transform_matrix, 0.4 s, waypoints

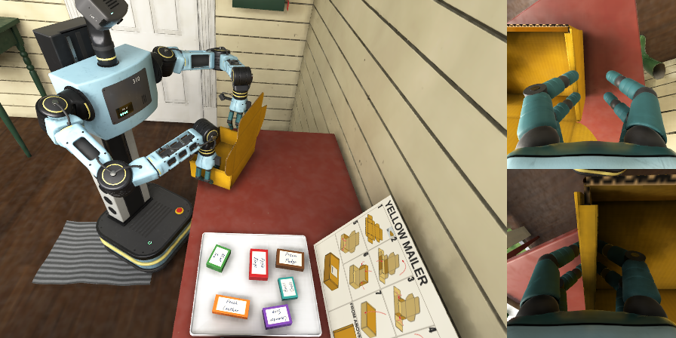R 444 -3 799, 1 -1 -100, -10 99 -1, 3, tips 18 -10 129, 19 9 129, -19 9 129, -19 -10 129. L 417 268 874, 2 -6 -100, -10 99 -6, 37, tips 18 28 131, 19 -25 130, -19 -25 130, -19 27 131. Base. Camera 897 -619 1594, -29 66 -69, 88 47 8
right matrix: -0.995 -0.101 0.007 0.444 -0.101 0.995 -0.012 -0.003 -0.005 -0.012 -1.000 0.799; gripper: 0.003; thumb: 0.018 -0.010 0.129; index: 0.019 0.009 0.129; middle: -0.019 0.009 0.129; ring: -0.019 -0.010 0.129
left matrix: -0.995 -0.097 0.016 0.417 -0.097 0.994 -0.059 0.268 -0.010 -0.060 -0.998 0.874; gripper: 0.037; thumb: 0.018 0.028 0.131; index: 0.019 -0.025 0.130; middle: -0.019 -0.025 0.130; ring: -0.019 0.027 0.131
base: 0.000 0.000 0.000

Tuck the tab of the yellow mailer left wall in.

right matrix: -0.995 -0.101 0.004 0.445 -0.101 0.995 -0.014 -0.003 -0.003 -0.014 -1.000 0.796; gripper: 0.000; thumb: 0.018 0.007 0.120; index: 0.019 -0.017 0.113; middle: -0.019 -0.017 0.113; ring: -0.019 0.016 0.113
left matrix: -0.995 -0.097 0.008 0.418 -0.098 0.994 -0.045 0.268 -0.004 -0.045 -0.999 0.874; gripper: 0.042; index: 0.019 -0.031 0.133; middle: -0.019 -0.030 0.131; ring: -0.019 0.028 0.131
